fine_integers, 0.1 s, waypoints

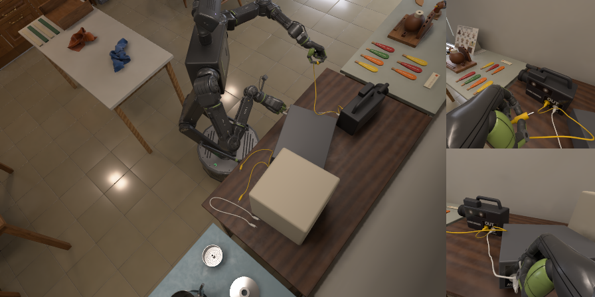R 418 -107 152, 47 32 -82, 77 -61 19, 0, tips 21 44 80, 17 52 125, 6 44 74, -10 40 66, -22 39 60. L 593 105 259, 15 -59 -79, -97 -26 0, 0, tips 18 -35 106, 19 -56 108, 7 -45 63, -10 -43 56, -22 -42 51. Base. Camera 392 -1109 1501, -18 46 -87, 98 13 -14
41814,-10699,15220,-26015,-13420,-9075,0,2098,4408,8042,1652,5198,12532,626,4396,7393,-980,4018,6640,-2199,3856,5967,59295,10473,25920,20989,-16095,7160,37,1781,-3487,10622,1914,-5561,10793,665,-4488,6283,-978,-4305,5604,-2173,-4193,5066,0,0,0

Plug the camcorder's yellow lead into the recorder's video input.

41249,-10151,13002,-26057,-13418,-9307,0,2162,4371,8056,1352,6162,12723,628,4396,7389,-981,4040,6584,-2199,3857,5962,59274,10483,25938,21017,-16165,7098,0,1870,-4767,9917,2169,-4165,9716,664,-4535,6247,-1018,-4405,5512,-2197,-4262,4968,-4,-24,-4
